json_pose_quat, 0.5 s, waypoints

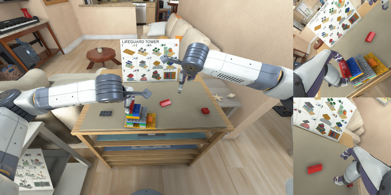R 576 -177 165, 0 0 -100, 94 -34 0, 70, tips 15 4 125, 23 90 125, 6 89 125, -10 41 66, -21 39 59. L 469 79 128, 2 1 -100, -100 9 -2, 60, tips 15 -10 125, 24 -85 126, 7 -85 125, -10 -42 57, -22 -41 52. Base. Head 0 45. Camera 131 0 520, 71 0 -71, 0 -100 0
{"right": {"position": [0.576, -0.177, 0.165], "rotation": [0.001, 0.819, 0.574, 0.000], "gripper": 0.070, "thumb": [0.015, 0.004, 0.125], "index": [0.023, 0.090, 0.125], "middle": [0.006, 0.089, 0.125], "ring": [-0.010, 0.041, 0.066], "little": [-0.021, 0.039, 0.059]}, "left": {"position": [0.469, 0.079, 0.128], "rotation": [0.009, -0.676, 0.737, -0.004], "gripper": 0.060, "thumb": [0.015, -0.010, 0.125], "index": [0.024, -0.085, 0.126], "middle": [0.007, -0.085, 0.125], "ring": [-0.010, -0.042, 0.057], "little": [-0.022, -0.041, 0.052]}, "base": [0.000, 0.000, 0.000], "head": [0.001, 0.785]}

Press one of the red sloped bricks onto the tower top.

{"right": {"thumb": [0.015, 0.005, 0.125], "index": [0.023, 0.089, 0.125], "ring": [-0.010, 0.041, 0.065], "little": [-0.022, 0.039, 0.059]}, "left": {"position": [0.469, 0.080, 0.116], "gripper": 0.043, "thumb": [0.017, -0.044, 0.118], "index": [0.023, -0.068, 0.124], "middle": [0.005, -0.067, 0.121], "ring": [-0.011, -0.043, 0.057]}}
